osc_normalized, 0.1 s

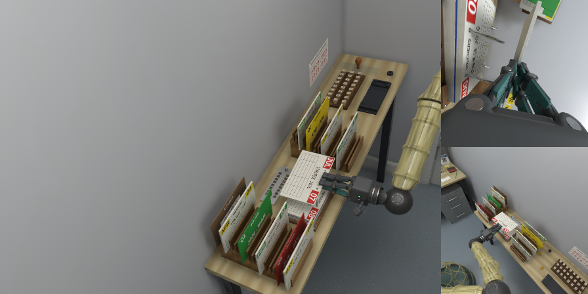R 727 -145 125, 100 3 0, 0 4 100, 4. Base. Camera 367 791 1317, 46 -55 -70, -85 -49 -17

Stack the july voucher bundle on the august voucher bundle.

[-0.010, 0.006, -0.046, 0.016, -0.006, -0.020, 1.00, 0.000, 0.000, 0.000]
